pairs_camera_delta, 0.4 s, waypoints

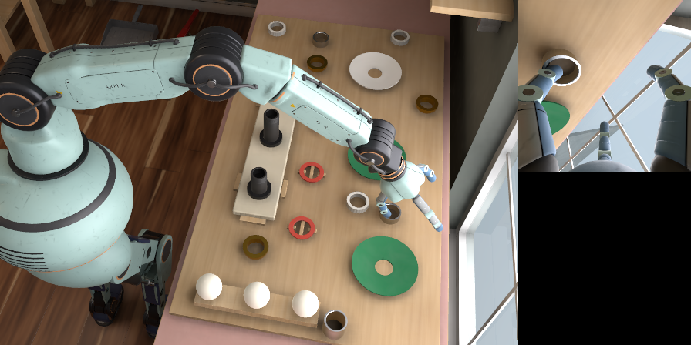R 356 73 1322, 52 52 68, 85 -27 -45, 132, tips 0 -74 147, 64 37 147, -64 37 147. Base. Camera 1187, -1 -59 -81

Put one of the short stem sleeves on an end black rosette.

position x=-29 y=+7 z=-9 rotation rx=+0.1 ry=-2.8 rz=+2.0 grip=+1 thumb thumb_x=+0 thumb_y=-1 thumb_z=+0 index index_x=+0 index_y=+0 index_z=+0 middle middle_x=+0 middle_y=+0 middle_z=+0 | base forward=+0 left=+0 turn_left=+0.0
